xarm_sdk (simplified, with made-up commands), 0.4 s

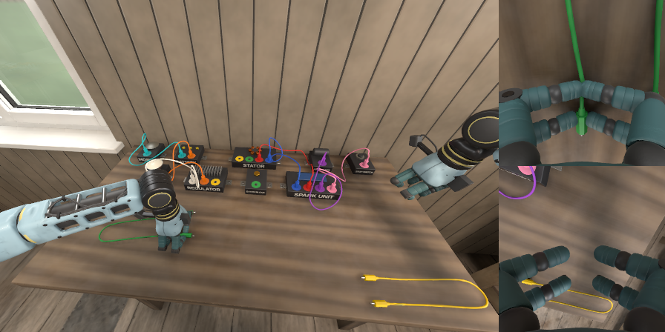R 484 -377 144, 16 6 -98, 34 -94 -1, 22, tips 19 -19 109, 19 19 109, -19 19 109, -19 -20 109. L 385 236 -8, 0 3 -100, 100 1 0, 0, tips 19 5 107, 19 -6 107, -19 -11 106, -19 11 106. Base. Camera 136 6 527, 73 6 -68, 8 -100 0
right.set_servo_cartesian([483.6, -377.0, 144.2, -179.7, -10.0, 19.9])
right.set_gripper_position(164)
right.move_thumb(18.5, -18.8, 108.8)
right.move_index(18.6, 19.0, 109.2)
right.move_middle(-18.6, 19.0, 108.9)
right.move_ring(-18.6, -19.6, 109.3)
left.set_servo_cartesian([385.2, 236.0, -7.7, -180.0, -1.9, 90.5])
left.set_gripper_position(0)
left.move_thumb(18.6, 4.5, 107.2)
left.move_index(18.6, -5.6, 106.9)
left.move_middle(-18.6, -10.9, 106.4)
left.move_ring(-18.6, 10.9, 105.9)
base.move(0.0, 0.0, 0.0)

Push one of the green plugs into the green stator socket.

right.set_servo_cartesian([483.5, -376.8, 144.5, -179.7, -10.0, 19.9])
right.move_index(18.6, 19.0, 109.3)
right.move_middle(-18.6, 18.8, 108.7)
right.move_ring(-18.6, -19.1, 109.7)
left.set_servo_cartesian([383.8, 244.1, 66.7, -181.9, 2.3, 104.6])
left.move_thumb(18.6, -10.3, 92.3)
left.move_index(18.6, 14.4, 84.9)
left.move_middle(-18.6, 10.3, 85.7)
left.move_ring(-18.6, -9.2, 86.7)
